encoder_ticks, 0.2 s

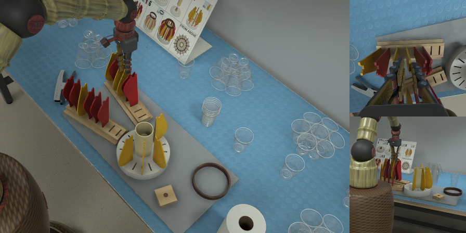R joints -28 30 23 71 0 56 19, 637 322 1040, 0 -1 -100, 16 -99 1, 14. Torso joints 291. Base. Camera 293 -598 2096, 32 49 -81, 90 -44 9
1730,2389,2307,2858,2046,2686,2265,14,291,0,0,2048

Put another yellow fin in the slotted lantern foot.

1724,2394,2307,2855,2046,2683,2271,14,291,0,0,2048
